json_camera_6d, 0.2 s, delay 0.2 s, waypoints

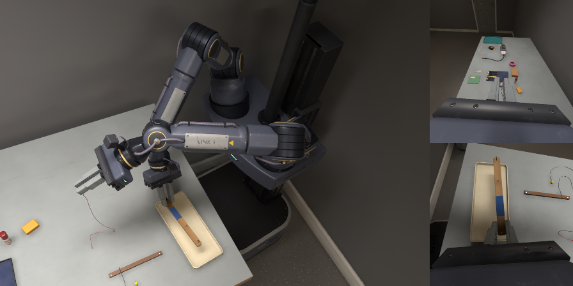R -153 186 1313, 13 92 38, -77 33 -54, 17. L -322 105 979, -83 55 7, -43 -72 54, 9. Camera 1240, 11 -60 -80
{"right": {"position": [-0.153, 0.186, 1.313], "rotation": [0.624, 0.224, -0.749, -0.771, 0.335, -0.542], "gripper": 0.017}, "left": {"position": [-0.322, 0.105, 0.979], "rotation": [-0.342, -0.420, -0.841, -0.431, -0.725, 0.538], "gripper": 0.009}}

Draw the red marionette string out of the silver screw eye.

{"right": {"position": [-0.126, 0.191, 1.326], "rotation": [0.535, 0.311, -0.785, -0.825, 0.390, -0.408], "gripper": 0.000}, "left": {"position": [-0.330, 0.148, 1.037], "rotation": [-0.424, -0.380, -0.822, -0.399, -0.736, 0.547], "gripper": 0.008}}
